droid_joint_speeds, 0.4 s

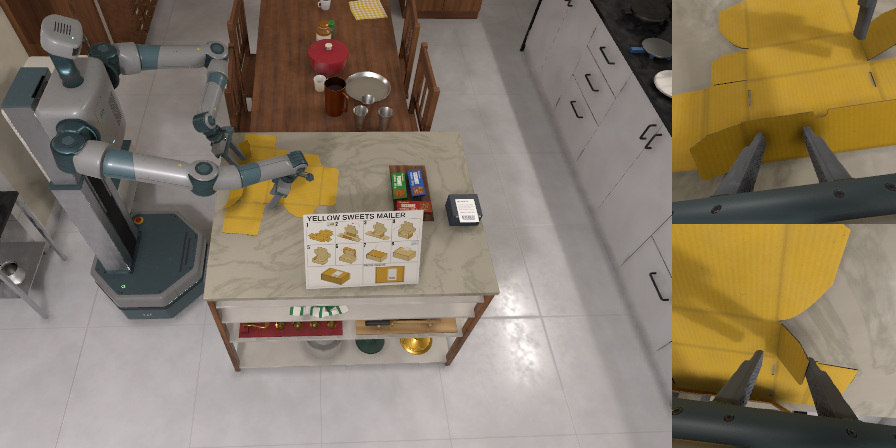R joints 80 11 -91 37 -81 101 -146, 697 -155 49, -41 5 -91, -11 -99 0, 64. L joints 78 25 -102 122 44 -84 96, 559 50 37, 45 -5 -89, -11 -99 0, 58. Torso joints 745. Base. Camera 859 -1394 1637, 5 57 -82, 100 -4 3

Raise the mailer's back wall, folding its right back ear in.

[-0.01, 0.00, 0.00, 0.03, 0.00, -0.01, 0.02, 0.50, 0.00, 0.00, 0.00, 0.00, 0.00, 0.00, 0.00, 0.54, 0.000, 0.000, 0.000, 0.000]
